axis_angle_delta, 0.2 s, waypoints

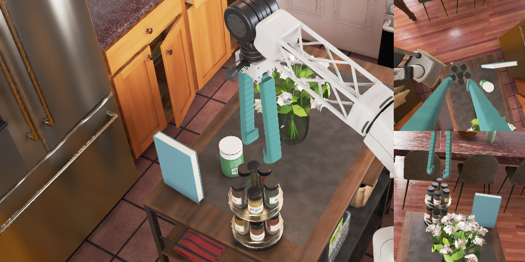R 572 332 373, 1 -2 -100, 90 44 0, 66. Camera -420 527 1450, 71 -2 -70, -14 -98 -11

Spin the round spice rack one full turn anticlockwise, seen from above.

position: -1.2 2.1 -0.7; rotation: 0.20 0.12 -0.97 4.8
